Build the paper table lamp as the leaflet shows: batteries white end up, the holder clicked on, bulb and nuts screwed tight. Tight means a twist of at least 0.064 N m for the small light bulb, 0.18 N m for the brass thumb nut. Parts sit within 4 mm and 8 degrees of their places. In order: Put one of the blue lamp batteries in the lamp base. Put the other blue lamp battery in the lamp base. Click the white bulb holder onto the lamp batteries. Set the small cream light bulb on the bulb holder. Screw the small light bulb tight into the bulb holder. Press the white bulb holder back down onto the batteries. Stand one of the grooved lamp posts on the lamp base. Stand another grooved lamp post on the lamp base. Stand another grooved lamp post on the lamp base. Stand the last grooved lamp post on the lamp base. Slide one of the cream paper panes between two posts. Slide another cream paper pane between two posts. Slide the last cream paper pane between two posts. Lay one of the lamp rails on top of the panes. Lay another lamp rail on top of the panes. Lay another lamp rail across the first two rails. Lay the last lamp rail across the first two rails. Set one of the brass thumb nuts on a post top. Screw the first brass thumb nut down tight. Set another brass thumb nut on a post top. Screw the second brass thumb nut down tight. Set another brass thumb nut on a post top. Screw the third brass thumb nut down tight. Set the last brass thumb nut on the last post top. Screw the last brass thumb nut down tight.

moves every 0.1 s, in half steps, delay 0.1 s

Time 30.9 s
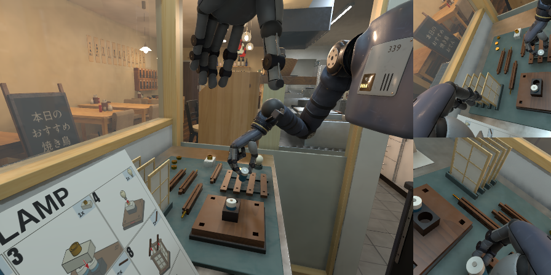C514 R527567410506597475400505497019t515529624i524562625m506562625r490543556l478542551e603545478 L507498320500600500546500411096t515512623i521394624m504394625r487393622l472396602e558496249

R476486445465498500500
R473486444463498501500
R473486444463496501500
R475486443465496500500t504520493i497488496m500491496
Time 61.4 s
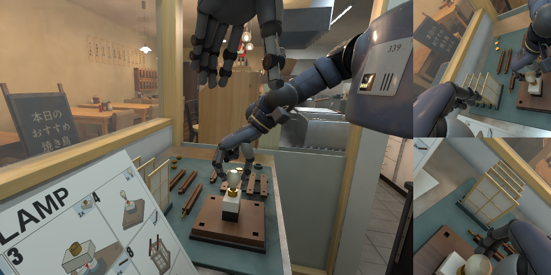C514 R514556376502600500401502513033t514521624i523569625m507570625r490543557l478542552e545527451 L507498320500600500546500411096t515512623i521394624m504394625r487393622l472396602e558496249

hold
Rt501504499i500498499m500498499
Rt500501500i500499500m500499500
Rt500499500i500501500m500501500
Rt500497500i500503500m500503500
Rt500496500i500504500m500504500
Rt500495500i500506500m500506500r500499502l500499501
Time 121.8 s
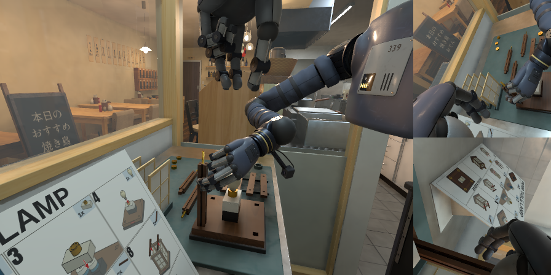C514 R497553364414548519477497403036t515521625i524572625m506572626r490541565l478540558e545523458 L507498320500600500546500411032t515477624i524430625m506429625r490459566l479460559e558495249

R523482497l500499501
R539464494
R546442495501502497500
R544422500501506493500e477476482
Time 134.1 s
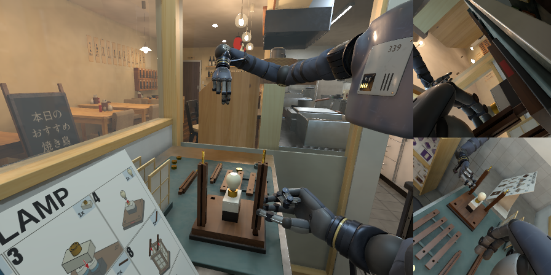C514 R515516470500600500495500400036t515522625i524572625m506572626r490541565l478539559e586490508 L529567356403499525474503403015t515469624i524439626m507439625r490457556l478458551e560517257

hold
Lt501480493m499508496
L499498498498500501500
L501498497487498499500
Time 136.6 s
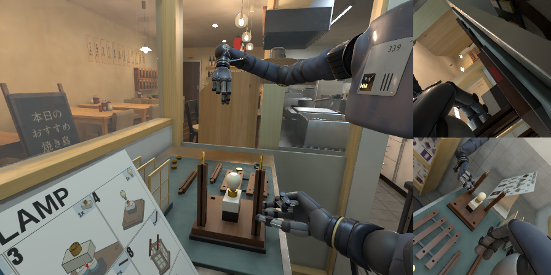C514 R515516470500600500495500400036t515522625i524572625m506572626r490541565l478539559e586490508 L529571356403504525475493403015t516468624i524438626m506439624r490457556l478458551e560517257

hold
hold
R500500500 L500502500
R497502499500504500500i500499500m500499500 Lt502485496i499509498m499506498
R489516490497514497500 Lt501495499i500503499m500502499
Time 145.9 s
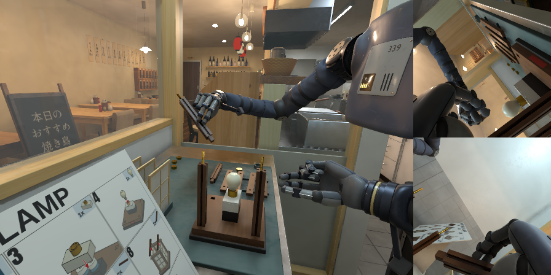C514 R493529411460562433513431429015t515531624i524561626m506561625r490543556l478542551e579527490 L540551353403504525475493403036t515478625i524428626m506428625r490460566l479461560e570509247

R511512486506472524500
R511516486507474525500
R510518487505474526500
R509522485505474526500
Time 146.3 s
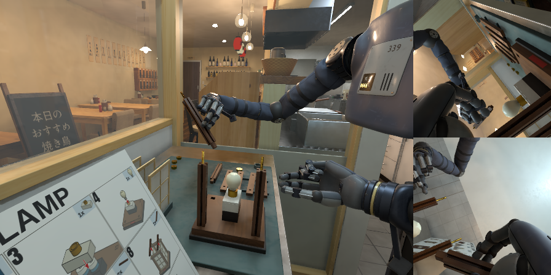C514 R496532408462557427540439432015t515531624i524561626m506561625r490543556l478542551e574529485 L540551353403504525475493403036t515478625i524428626m506428625r490460566l479461560e570509247

R509526485507474525500
R510528487507474525500
R510530487507474525500t501517495i499490497m500494498
R510534487507474525500t501515496i499491497m500495498
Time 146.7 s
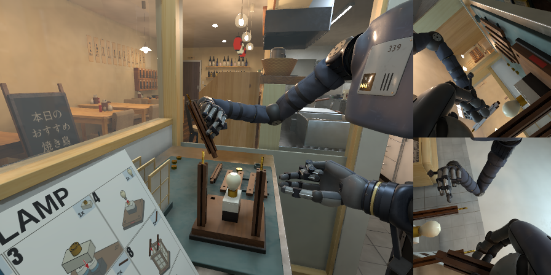C514 R498538404466553422564453440015t515531624i524561626m506561625r490543556l478542551e569531480 L540551353403504525475493403036t515478625i524428626m506428625r490460566l479461560e570509247

R508536488507474525500t501517495i498490497m500494498
R508538488506472524500t502515496i498491497
R508540488506472524500e477496484
R508540488505474526500t502517495i499490497
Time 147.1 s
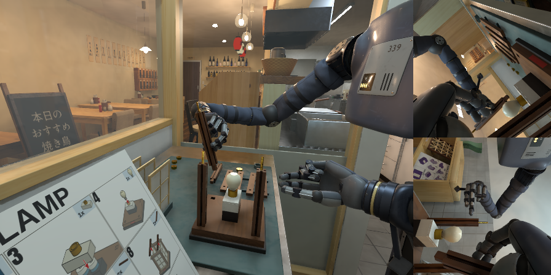C514 R500546401473551418583469454015t515531625i524561626m507562625r490543556l478542551e564531475 L540551353403504525475493403036t515478625i524428626m506428625r490460566l479461560e570509247

R509542490507474525500
R510544487507474525500m499493497
R510546487506476524500t502519494i498489496m499492497
R507550490504482518500t502517494i498490496m499493497
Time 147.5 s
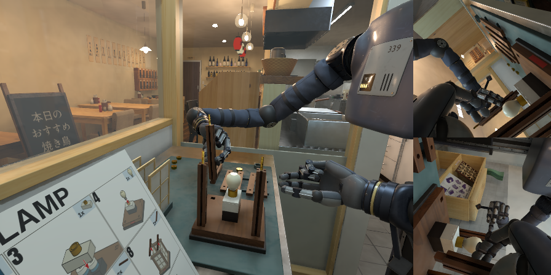C514 R502556399480550416595489471015t515532625i524561626m506562625r490543556l478542551e560531471 L540551353403504525475493403036t515478625i524428626m506428625r490460566l479461560e570509247

R502552495503488512500t503519494i498489496m500492497
R502538499502494505500t502515496i498491497m500494498
R502514499t503517495i498490497m500493497
hold
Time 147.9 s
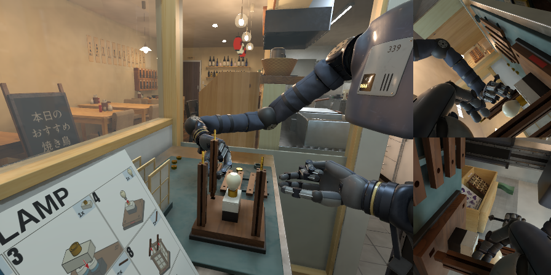C514 R503565398483549415598497478015t515531625i524561625m507562626r490543556l478542551e559533467 L540551353403504525475493403036t515478625i524428626m506428625r490460566l479461560e570509247

Rt502515495i499491497m499494497
Rm499494498
R501500502500502500500
R503502503498504501500
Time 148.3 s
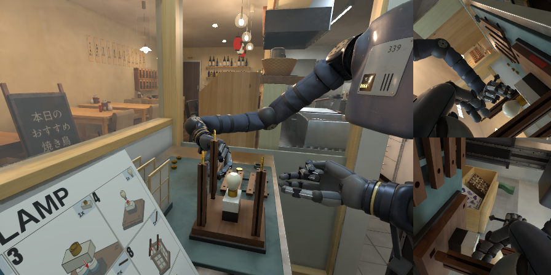C514 R503565397482550415598497478015t515531624i524561626m506562625r490543556l478542551e559533467 L540551353403504525475493403036t515478625i524428626m506428625r490460566l479461560e570509247

R503504503498504501500
R502506499
R499506498
R500508500
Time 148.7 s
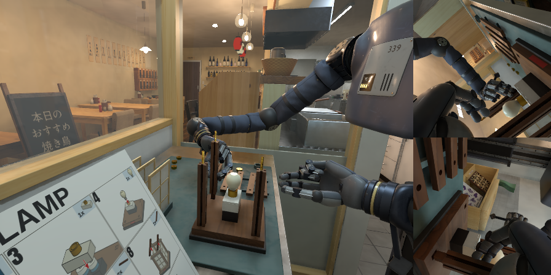C514 R503566398480549415597497476015t515531624i524561626m506562626r490543556l478542551e561534468 L540551353403504525475493403036t515478625i524428626m506428625r490460566l479461560e570509247

R500508500
R500508500
hold
hold
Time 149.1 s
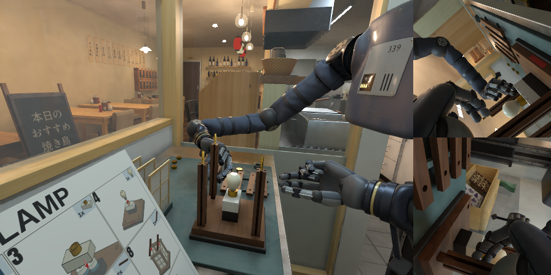C514 R503568398481549415597497476015t515531624i524561626m506562626r490543556l478542551e561534467 L540551353403504525475493403036t515478625i524428626m506428625r490460566l479461560e570509247

hold
R500506500
R500512500
R502514499
R502510499
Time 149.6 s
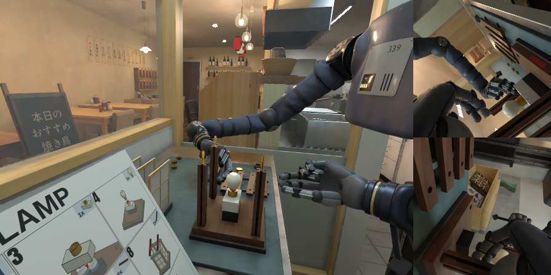C514 R503569398480549415597497476015t515531624i524561626m506562626r490543556l478542551e561535467 L540551353403504525475493403036t515478625i524428626m506428625r490460566l479461560e570509247

R500506500
hold
hold
Rt502512497i498493498m500495498
Rt501504499i499498499m500498499
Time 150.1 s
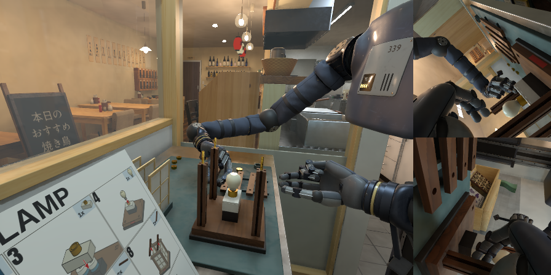C514 R503570398480549415597497476015t515531624i524561626m506562626r490543556l478542551e561535466 L540551353403504525475493403036t515478625i524428626m506428625r490460566l479461560e570509247

Rt500499500i500501500m500501500
Rt500498500i501502500m500502500
Rt500497500i501503500m500504500
Rt500496500i500504500m500504500
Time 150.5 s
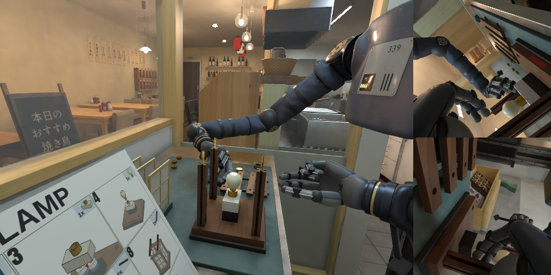C514 R503570398480549415597497476019t514529625i524563626m506563626r490543556l478542551e561535466 L540551353403504525475493403036t515478625i524428626m506428625r490460566l479461560e570509247

Rt500492500i500509500m500509500r500498504l501498502
Rt501494500m500507500r500499504l501498505
Rr500498507l500499504
Rr500500504l500499503
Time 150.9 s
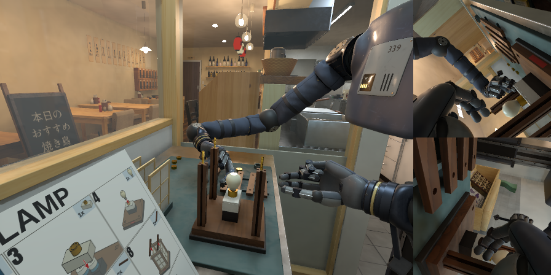C514 R503571398480549415597497476035t515522625i524572626m506572626r490542559l479540554e561535466 L540551353403504525475493403036t515478625i524428626m506428625r490460566l479461560e570509247

Ri499500500r500500503l500500502
Rr500500502
Rr500500502l501500502
Rr500500502
R502496504l500500502
R505482522r500499501
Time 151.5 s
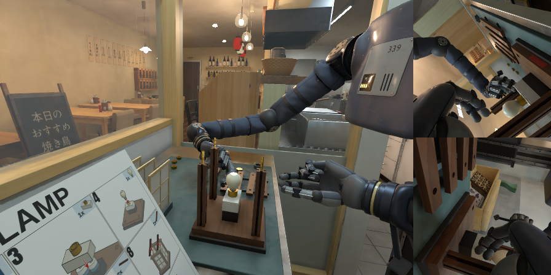C514 R503570398480549415597497476036t515521625i523572626m506573626r490541565l479539558e561535466 L540551353403504525475493403036t515478625i524428626m506428625r490460566l479461560e570509247

R510468542500502500500r500499501l500500501e514484537
R511466550506508493500
R511472545511514484500
R507484530513520481500
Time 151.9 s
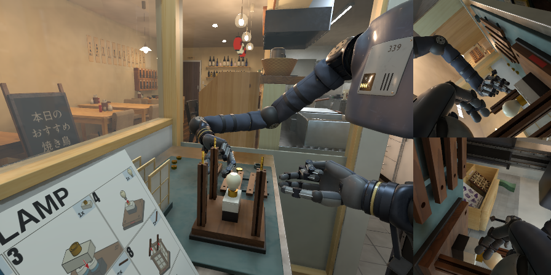C514 R505565405479551417596496473036t515521625i523572626m506573626r490540566l478539559e564532473 L540551353403504525475493403036t515478625i524428626m506428625r490460566l479461560e570509247

R501494517515524480500
R501500513516524477500
R501502513516524477500
R502502514516524477500
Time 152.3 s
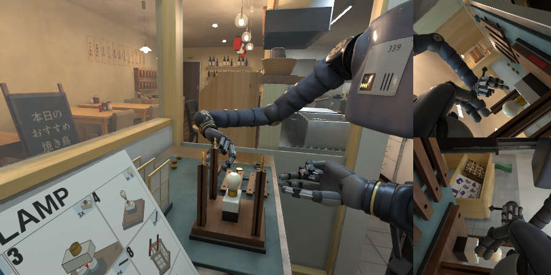C514 R506563411475564427589485456036t515521625i523572626m506573626r490540566l478539559e567531479 L540551353403504525475493403036t515478625i524428626m506428625r490460566l479461560e570509247

R501502513514524478500
R501502513514526478500
R500502511514526478500
R499502513514526478500
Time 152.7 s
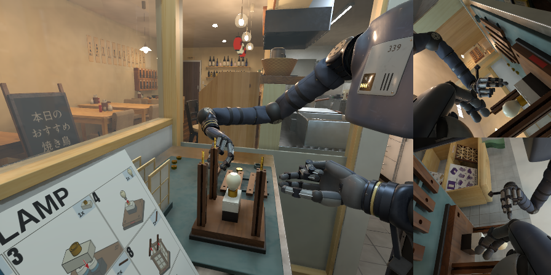C514 R506565414474576441575477438036t515521625i523572626m506573626r490540566l478539559e570529482 L540551353403504525475493403036t515478625i524428626m506428625r490460566l479461560e570509247

R499502513514526478500
R499502513513526479500e508486518
R499502513511528480500
R499502513511528480500
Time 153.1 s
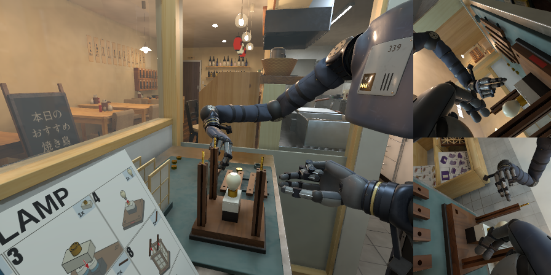C514 R506566418477586455556474422036t515521625i523572626m506573626r490540566l478539559e572527486 L540551353403504525475493403036t515478625i524428626m506428625r490460566l479461560e570509247

R499502513510528478500
R501502513508528479500
R501504513509530481500
R499504513509530481500
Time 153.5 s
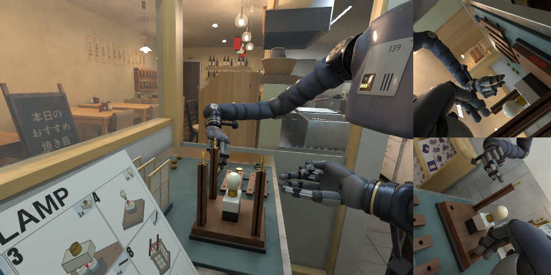C514 R506566421483592466533473410036t515521625i523572626m506573626r490540566l478539559e574525489 L540551353403504525475493403036t515478625i524428626m506428625r490460566l479461560e570509247

R499504513507530482500
R498504514507530482500
R499504513507532482500
R499504513506532484500
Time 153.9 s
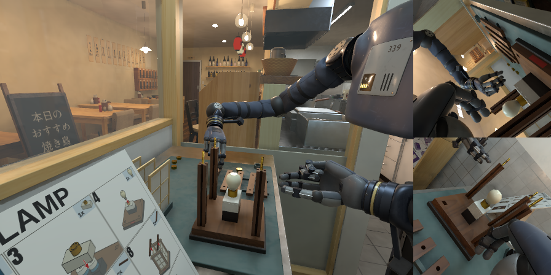C514 R506567424490596475507476403036t515521625i523572626m506573626r490540566l478539559e577523491 L540551353403504525475493403036t515478625i524428626m506428625r490460566l479461560e570509247

R500504515504532485500
R498502516503532483500
R498504516503532483500
R500506515502534484500e514484516
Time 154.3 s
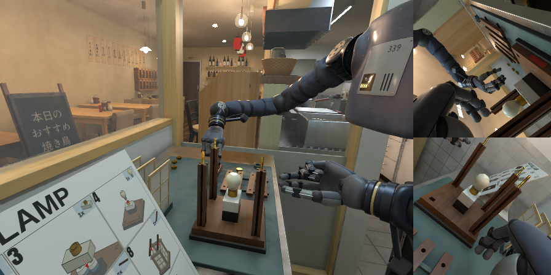C514 R506568428498598480480480404036t515521625i523572626m506573626r490540566l478539559e580521494 L540551353403504525475493403036t515478625i524428626m506428625r490460566l479461560e570509247

R500504515501534487500
R498504516501534487500
R500504515501534487500
R499504518499534487500
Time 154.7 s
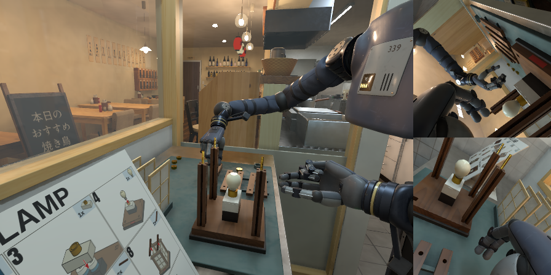C514 R506569431504598481454485413036t515521625i523572626m506573626r490540566l478539559e583518497 L540551353403504525475493403036t515478625i524428626m506428625r490460566l479461560e570509247

R499506518497534488500
R501506517497534488500
R501504517497534488500
R501504517496534491500
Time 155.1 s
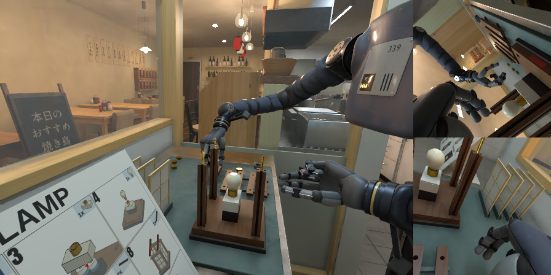C514 R506571435508597478431489428036t515521625i523572626m506573626r490540566l478539559e587516500 L540551353403504525475493403036t515478625i524428626m506428625r490460566l479461560e570509247

R500506520496536491500
R500506520494536492500
R502506519492536492500
R502504519490534493500
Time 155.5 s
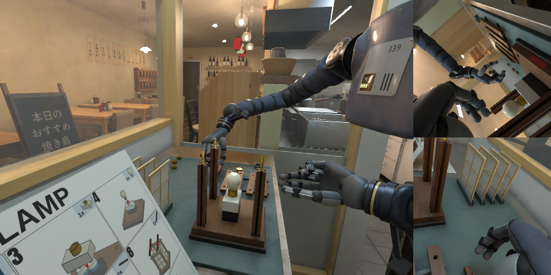C514 R506572439508596472414493450036t515521625i523572626m506573626r490540566l478539559e591513502 L540551353403504525475493403036t515478625i524428626m506428625r490460566l479461560e570509247

R502504519491534495500
R502506519491536495500
R502506519489536496500
R502506519488534497500
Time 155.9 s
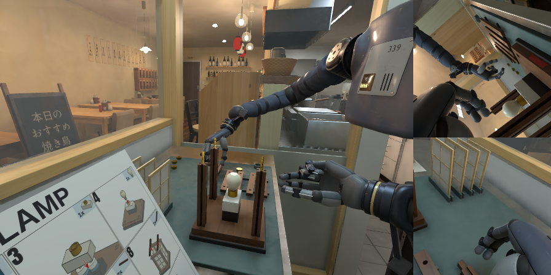C514 R506573443504593464403494475036t515521625i523572626m506573626r490540566l478539559e596511504 L540551353403504525475493403036t515478625i524428626m506428625r490460566l479461560e570509247

R502506519488534497500
R504506518489536496500
R504506518489536496500
R503506516489534494500
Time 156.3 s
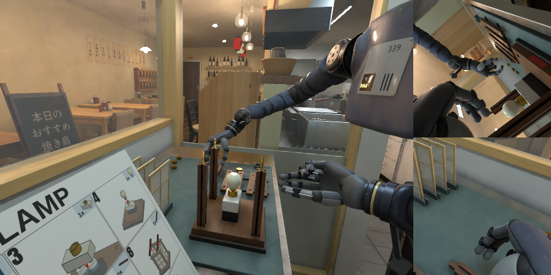C514 R507574447495589455400496502036t515521625i523572626m506573626r490540566l478539559e601511505 L540551353403504525475493403036t515478625i524428626m506428625r490460566l479461560e570509247

R502506514490530493500
R500504511494520496500
hold
hold
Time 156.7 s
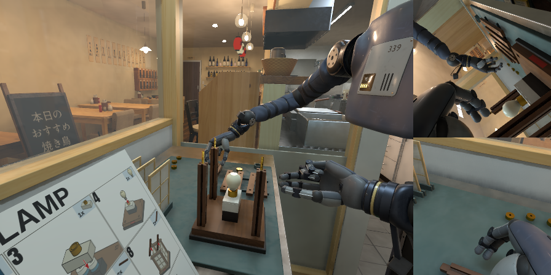C514 R507575450488586451403500524036t515521625i523572626m506573626r490540566l478539559e606514504 L540551353403504525475493403036t515478625i524428626m506428625r490460566l479461560e570509247

hold
R500526500t500501500i500499500m500499500
R500550500502500499500
R500556500
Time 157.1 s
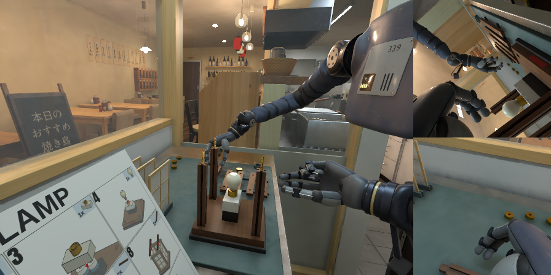C514 R507577450488586451403500524036t515521625i523572626m506572626r490540566l478539559e606515503 L540551353403504525475493403036t515478625i524428626m506428625r490460566l479461560e570509247

R500550500
R502530499
hold
hold
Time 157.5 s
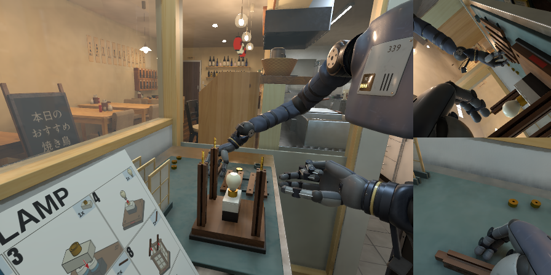C514 R507587450488587452403500524034t515522625i523571626m506571625r490540566l478539560e605521500 L540551353403504525475493403036t515478625i524428626m506428625r490460566l479461560e570509247

Rt500505500i500494500m500495500
hold
Rt500505500i500494500m500494500
Rt500505500i500494500m500494500
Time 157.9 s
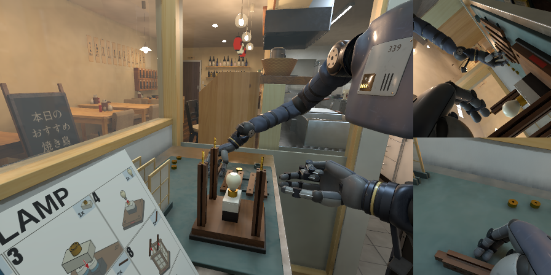C514 R506587450488587452403500524028t515526625i523567626m507570626r490540566l478539560e606521500 L540551353403504525475493403036t515478625i524428626m506428625r490460566l479461560e570509247

Rt500505500i500494500m499494500
Rt500505500i500494500m499493500
Rt500500499i500499499m499493499
Rm500492499
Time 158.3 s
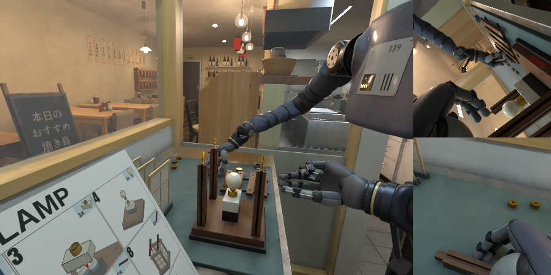C514 R506587450488587452403500524020t515529625i524562626m507566627r490540566l478539560e606521500 L540551353403504525475493403036t515478625i524428626m506428625r490460566l479461560e570509247

Rt500500499m500492499
Rm500493499
Rt500505499i500498499m499497498
Rt501513497i499495499m499494497r500500498l501500498
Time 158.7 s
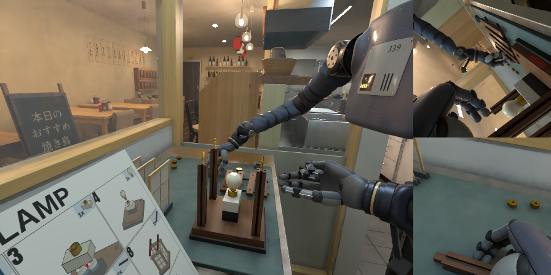C514 R506587450488587452403500524018t515528624i524561625m507561627r490540566l478539560e606521500 L540551353403504525475493403036t515478625i524428626m506428625r490460566l479461560e570509247

Rt502520494i499492497m499491495r500500497
Rt502520494i499491498r500500497l501500497
R501496502i499491497m499489495r500500497
R501480502i498491497r500500497l501500497
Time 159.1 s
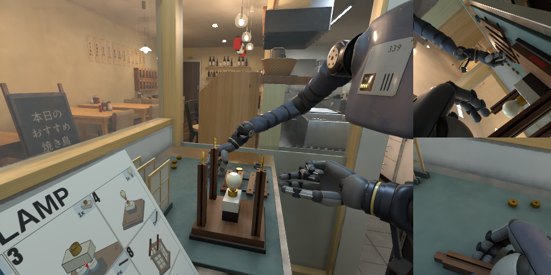C514 R507587450488587452403500524015t515531624i524560625m506560625r490540563l479539557e606521500 L540551353403504525475493403036t515478625i524428626m506428625r490460566l479461560e570509247

R500464500t501516495i498492497m500491496r500500497
R500458500t501513496i499494498m500493497r500500497l500500498
R500464500r500501497l500500498
Rl500501498
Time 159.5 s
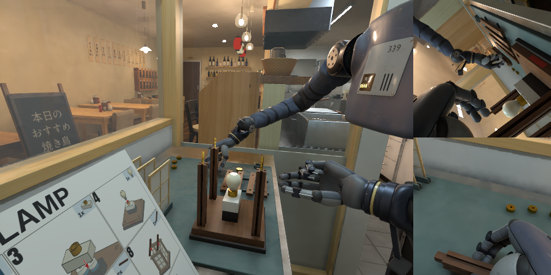C514 R507581450488587452403500524015t515530624i523560625m507560625r490540560l479539554e606517502 L540551353403504525475493403036t515478625i524428626m506428625r490460566l479461560e570509247

R500496500r500501498l500501498
hold
hold
R505494491507486501500r500501499l500501499
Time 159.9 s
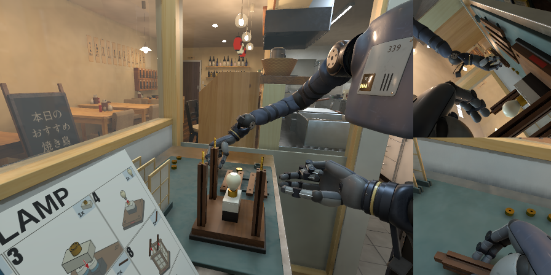C514 R507578450488587452403500524015t515530624i524560625m506560625r490541557l479540552e606516503 L540551353403504525475493403036t515478625i524428626m506428625r490460566l479461560e570509247

R511488484513472501500
R513486481517468499500
R513488481517468499500r499501499l500501500
R515488480516466502500
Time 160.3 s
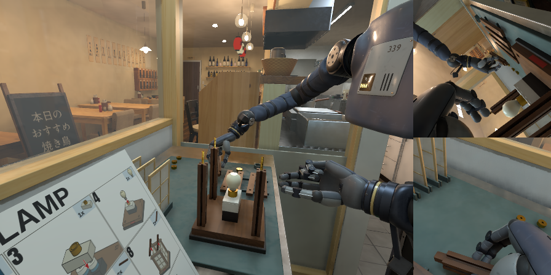C514 R509576447497591460400499505015t515530624i524560625m506560625r490542556l478541551e603512504 L540551353403504525475493403036t515478625i524428626m506428625r490460566l479461560e570509247

R515486480516466502500
R514486478515466500500
R513486479514466502500
R514488478512466503500
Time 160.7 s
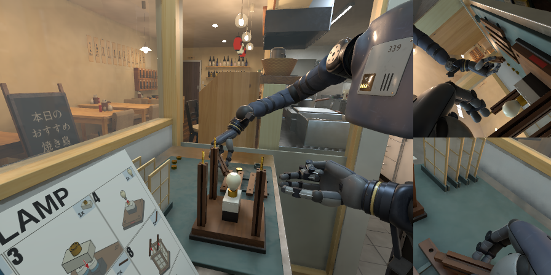C514 R513574443505596471402499479015t515530624i524560625m506560625r490542556l478542551e599509505 L540551353403504525475493403036t515478625i524428626m506428625r490460566l479461560e570509247

R514488478512466503500m500494498r500501500
R514488478511466504500
R514488478511464504500
R513488479509464505500
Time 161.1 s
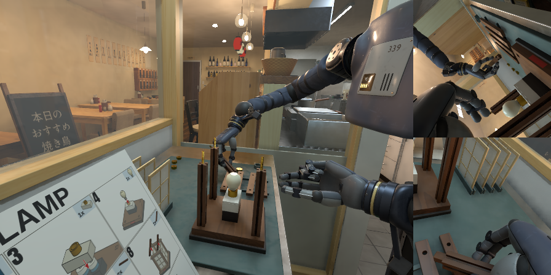C514 R516571439508598482411499454015t515530624i524560625m507560626r490543556l478542551e597508505 L540551353403504525475493403036t515478625i524428626m506428625r490460566l479461560e570509247

R512488477507464506500
R512490477505464506500
R512488477505464506500
R513488479506466508500
